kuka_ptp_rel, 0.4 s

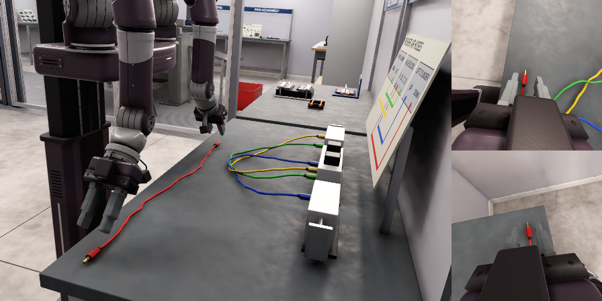R joints 38 43 58 82 50 -45 4, 277 -514 66, -1 -68 -73, -100 2 0, 36. L joints -37 40 62 80 123 -40 2, 286 171 68, 3 66 -75, 100 -4 0, 36. Torso joints 878. Base. Camera 674 -1047 449, -26 91 -34, 95 30 6

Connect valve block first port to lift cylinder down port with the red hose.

R: PTP_REL {A1 0.69, A2 7.94, A3 -0.48, A4 -6.66, A5 -1.32, A6 -0.59, A7 0.89}
L: PTP_REL {A1 1.34, A2 7.94, A3 -0.38, A4 -6.35, A5 -0.97, A6 0.74, A7 1.66}
